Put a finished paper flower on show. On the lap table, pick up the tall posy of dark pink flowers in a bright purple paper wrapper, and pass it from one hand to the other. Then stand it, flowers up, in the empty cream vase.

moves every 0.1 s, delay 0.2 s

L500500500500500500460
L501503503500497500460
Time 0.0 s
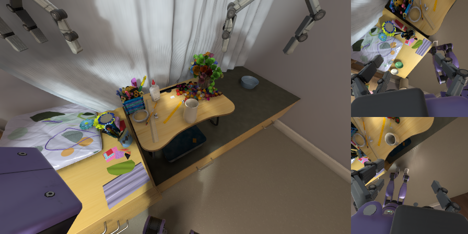C551 R546534324500600500596500472128e602488264 L424534327500600500596500472128e380482255

L502508508500492500460
L502513512501487500500
L503517516501484500500e502503512
L504518517501483500460e498511518
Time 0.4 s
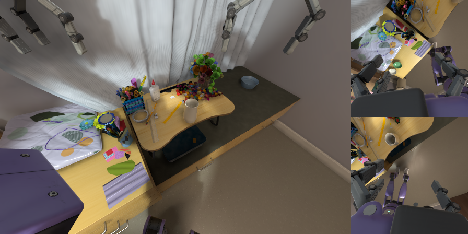C551 R546534324500600500596500472128e602488264 L424537329500600500598500480126e381482257

L504518518502482500460e498511518
L504518518502482500465
L504518517502482500500
L504518517502482501500
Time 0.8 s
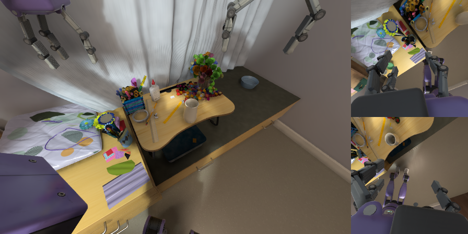C551 R546534324500600500596500472128e602488263 L426545337499600501600501507086e381485263

L504518518501481500500
L504518518501481500500
L504518518502482500500
L505518517502482500500
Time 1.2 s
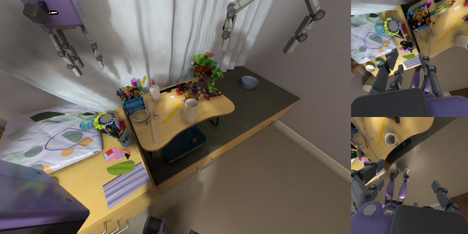C551 R546534324500600500596500472128e602487264 L428553344498600502594501535054e385484270

L504518517502482500500
L504518518502482500500e511501515
L504518518502482500500e509505516
L504518518502482500500e508508517
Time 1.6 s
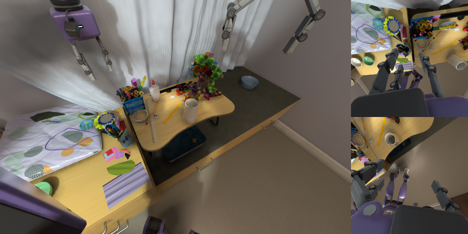C551 R546534324500600500596500472128e602488264 L429561352496600503580501559054e392482276

L504518518502482500500e509507517
L504518518502482500500e510507517
L504518517502482500500e511507516
L504518517502482500500e510510517
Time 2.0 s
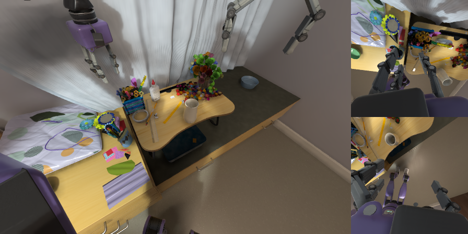C551 R546534324500600500596500472128e602488264 L431569360495600504561500579054e397485284

L504518517502482500500e509512517
L504518517502482500500e508514517
L504518517502482500500e509514517
L503518518502482500500e512512516
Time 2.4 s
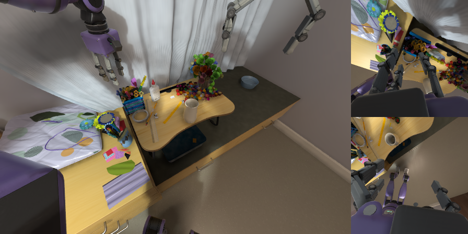C551 R546534324500600500596500472128e602487264 L433577367493600504537499593054e402488292

L503518518502482500500e514512516
L504516515501484500500e511513514
L503513512501486500500e507512511
L501509508501491500500e504509507
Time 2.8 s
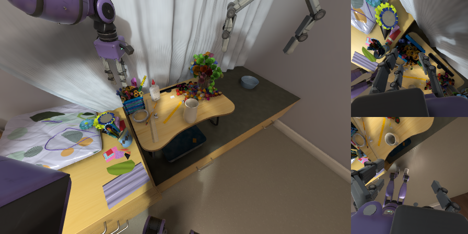C551 R546534324500600500596500472128e602487263 L435585375492600503510498599054e407494299

L500504504
hold
L501499500501500500500
hold
